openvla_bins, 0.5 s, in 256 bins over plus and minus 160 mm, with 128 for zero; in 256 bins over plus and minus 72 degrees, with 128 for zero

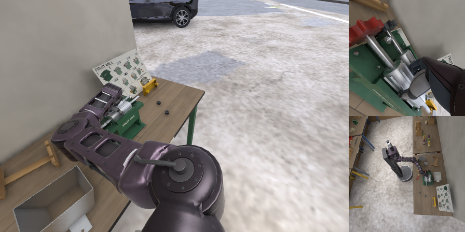R -298 -16 758, 23 53 82, -87 -25 41, 46, tips 8 11 104, 18 70 105, 4 70 105, -10 73 102, -23 66 92. Base. Head -76 44. Camera 684, 0 -72 -69

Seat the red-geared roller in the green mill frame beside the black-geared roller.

128 125 125 128 128 128 159 127 120 128 129 130 128 129 130 129 128 128 128 128 128 128 128 128 128 128 128
